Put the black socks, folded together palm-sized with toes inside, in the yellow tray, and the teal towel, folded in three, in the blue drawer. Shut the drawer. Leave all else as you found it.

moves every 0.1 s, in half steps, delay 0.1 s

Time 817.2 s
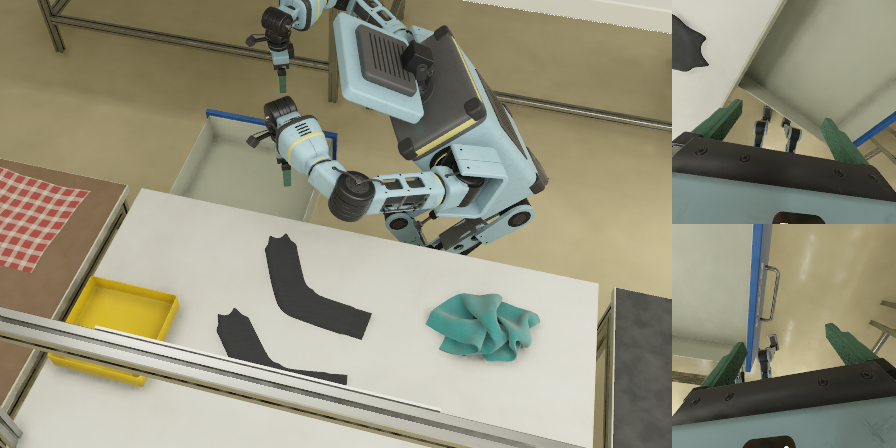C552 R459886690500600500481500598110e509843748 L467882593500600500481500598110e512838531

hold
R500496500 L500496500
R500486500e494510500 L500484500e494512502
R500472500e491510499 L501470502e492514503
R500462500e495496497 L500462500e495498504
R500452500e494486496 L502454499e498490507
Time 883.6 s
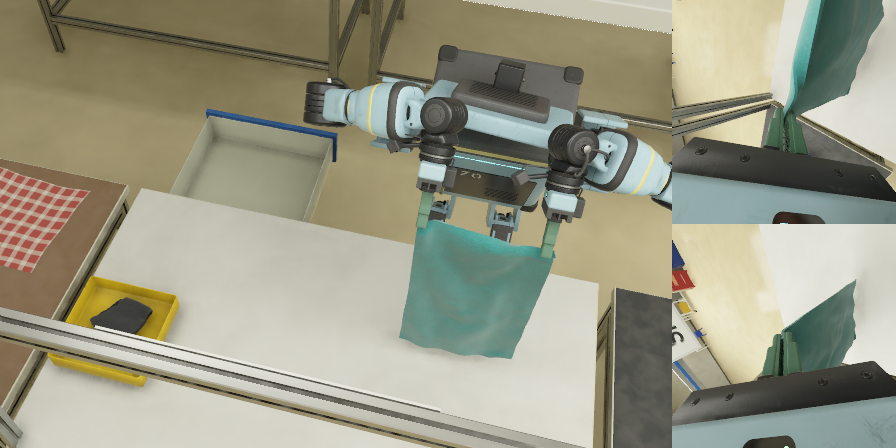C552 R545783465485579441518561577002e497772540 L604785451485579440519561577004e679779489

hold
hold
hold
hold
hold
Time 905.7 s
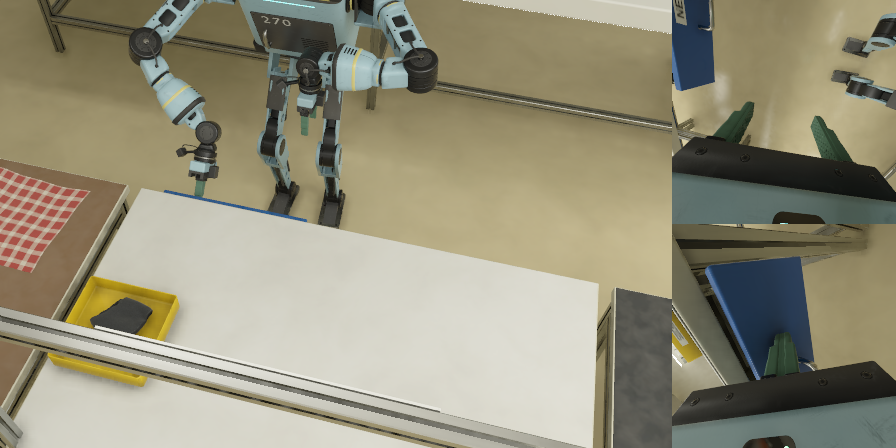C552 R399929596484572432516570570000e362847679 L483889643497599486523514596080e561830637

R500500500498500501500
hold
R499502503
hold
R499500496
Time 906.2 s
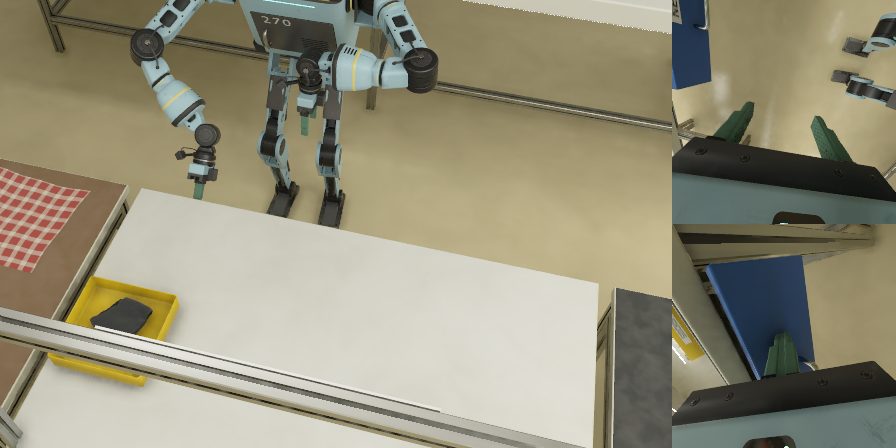C552 R399929594484571431516571569000e363847678 L483889643497599486523514596080e561830637

R499500490
R498500488
R498500486
R498500486
R498500486
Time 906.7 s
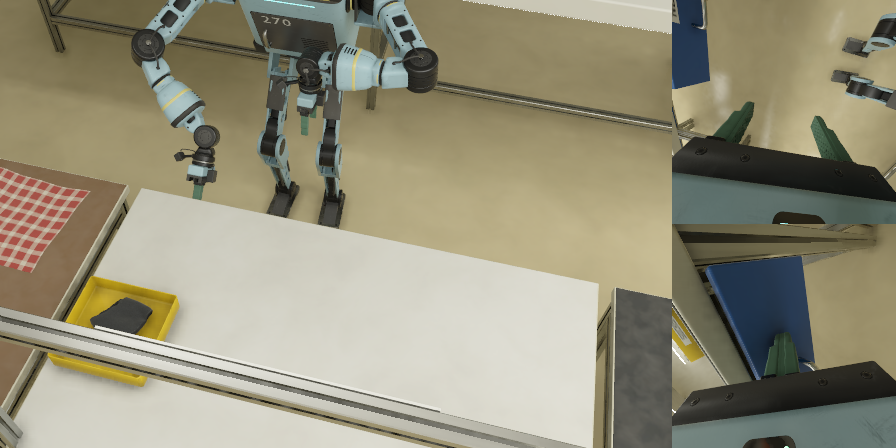C552 R398929593483571431516571569000e364847678 L483889643497599486523514596080e561830637

R498500488
R498500488
R498500486
R498500486
R498500488
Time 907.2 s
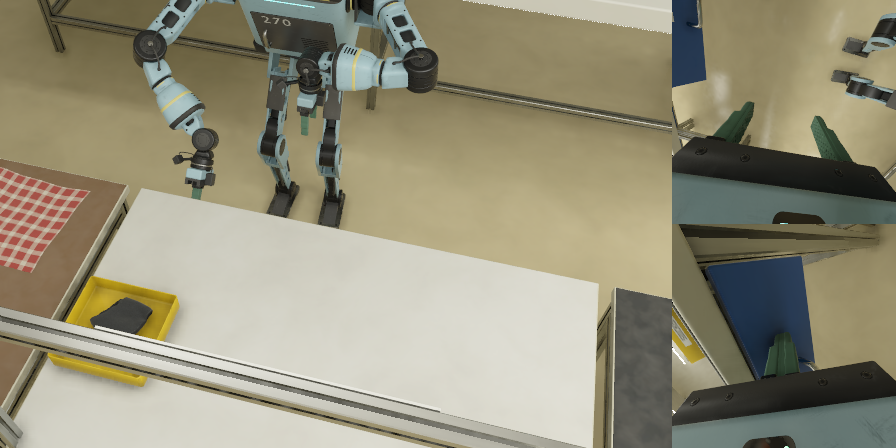C552 R398929589483571431516571569000e365848677 L483889643497599486523514596080e561830637

R497500491
R496500489
R495500485
R499502498500500500500
R497500499
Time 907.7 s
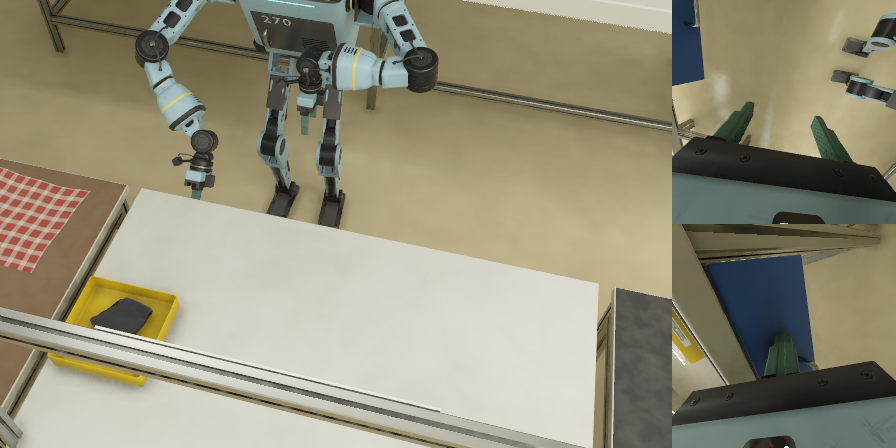C552 R398929588484571432516570569000e366848676 L483889643497599486523514596080e561830637

hold
hold
hold
hold
R505488528506500498518
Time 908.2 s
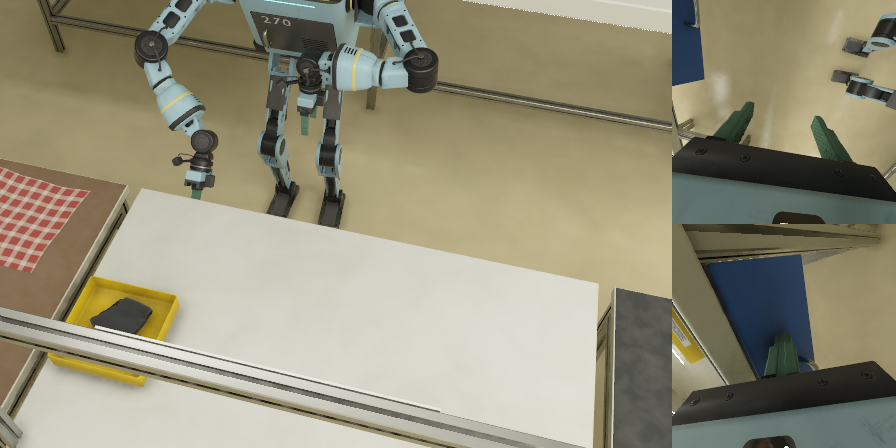C552 R398929588484571432516570569000e366848676 L483889643497599486523514596080e561830637

R512474561511500496540
R519466582516500497537
R522464592518500496540e462458519
R523464596520500496532
R522464592522500495532
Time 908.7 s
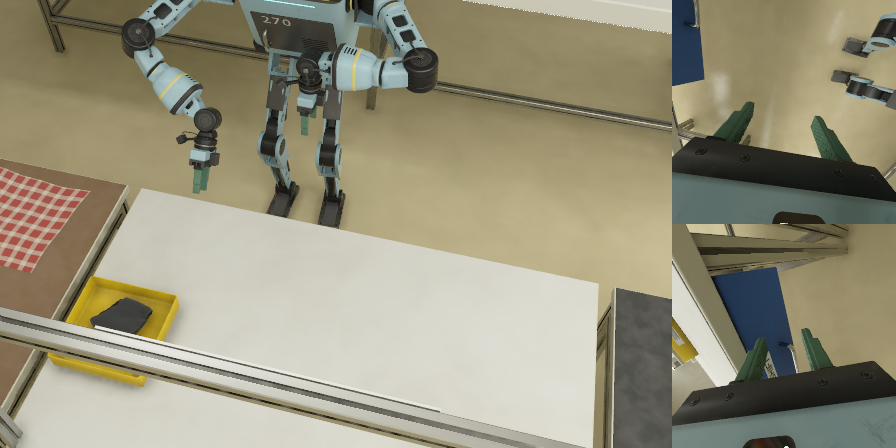C552 R402921607486579441518561577055e358840680 L483889643496599486523514596080e561830637

R520470580520500496500
R514474563514500498500
R508488537
hold
R501500502502502499500
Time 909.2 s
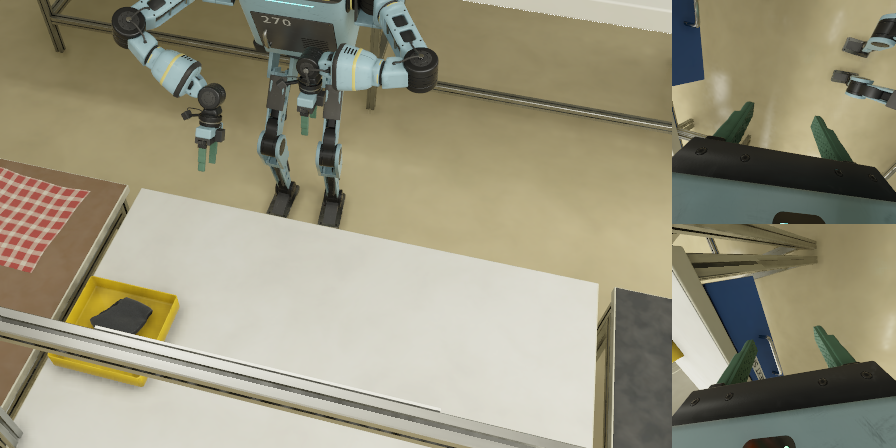C552 R406914623488586450519551584080e351834685 L483889643497599486523514596080e561830637

hold
hold
hold
hold
hold
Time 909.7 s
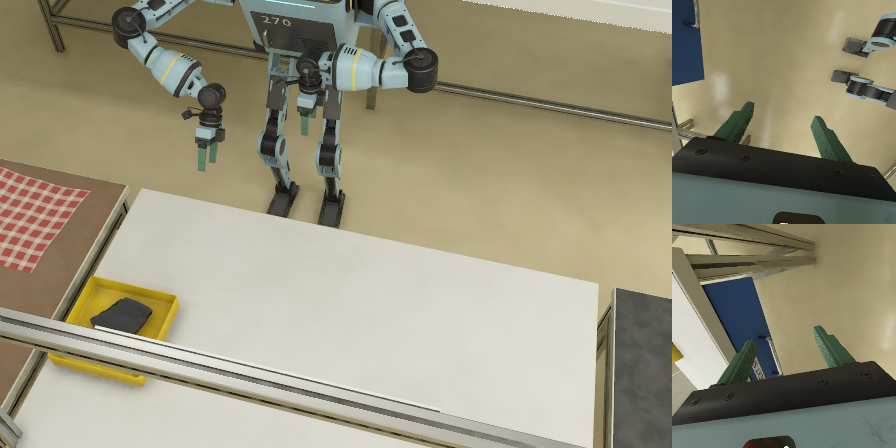C552 R406914623488586451520550584080e351834685 L483889643497599486523514596080e561830637

hold
hold
hold
hold
hold
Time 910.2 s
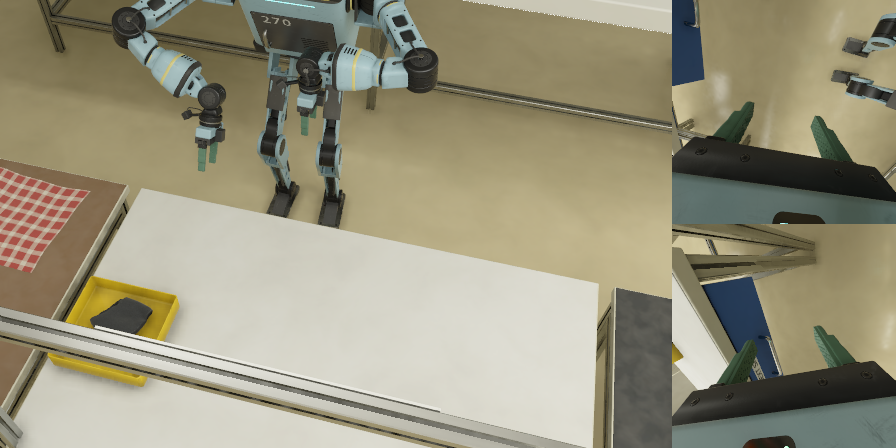C552 R406914623488586451520550584080e351834685 L483889643497599486523514596080e561830637

done
